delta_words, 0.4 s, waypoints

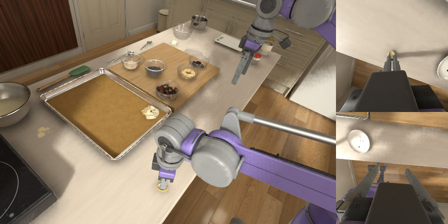R 306 361 588, 0 100 0, 60 0 80, 80. L 57 561 263, 0 100 0, 13 0 99, 4. Camera 588, 9 70 71, 99 -12 0

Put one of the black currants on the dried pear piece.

R right 1 L left 2 down 8 tipaway 0 open 2
